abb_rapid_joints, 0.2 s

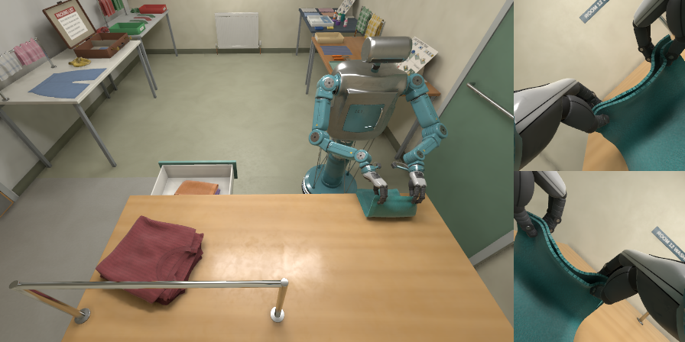R joints 47 11 -43 82 -13 -44 47, 691 -65 908, 58 9 -81, 80 13 59, 1, tips 16 40 123, 20 56 125, 4 55 124. L joints 60 24 -64 85 -8 -47 68, 690 94 908, 58 -9 -81, -80 12 -59, 0, tips 17 -40 123, 22 -56 125, 4 -54 124. Torso joints 278. Base. Camera 1349 -632 1793, -70 -1 -72, 0 100 -1
T_ROB_R: MoveAbsJ [47.4,11.2,-42.7,82.5,-12.5,-44.5,46.8], vmax, fine, tool0;
T_ROB_R: g_MoveTo 0.5;
T_ROB_R: Set_thumb [15.5,40.2,123.0];
T_ROB_R: Set_index [20.5,56.0,124.6];
T_ROB_R: Set_middle [4.4,55.5,124.0];
T_ROB_L: MoveAbsJ [59.6,24.4,-63.9,85.0,-8.2,-46.7,68.3], vmax, fine, tool0;
T_ROB_L: g_MoveTo 0.2;
T_ROB_L: Set_thumb [16.7,-40.0,123.2];
T_ROB_L: Set_index [21.8,-56.4,124.7];
T_ROB_L: Set_middle [4.1,-54.0,123.8];
Set_torso [277.9];
Set_base [0.0,0.0,0.0];

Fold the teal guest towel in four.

T_ROB_R: MoveAbsJ [44.4,11.8,-42.1,86.0,-16.1,-44.0,48.3], vmax, fine, tool0;
T_ROB_R: g_MoveTo 0.0;
T_ROB_R: Set_thumb [17.5,56.5,115.9];
T_ROB_R: Set_index [20.7,45.0,120.6];
T_ROB_R: Set_middle [4.7,51.4,122.5];
T_ROB_L: MoveAbsJ [56.9,25.5,-63.0,88.6,-12.4,-47.4,70.2], vmax, fine, tool0;
T_ROB_L: g_MoveTo 0.0;
T_ROB_L: Set_thumb [17.0,-57.2,116.0];
T_ROB_L: Set_index [20.5,-44.3,119.8];
T_ROB_L: Set_middle [4.3,-50.3,122.0];
Set_base [0.1,-0.3,0.0];
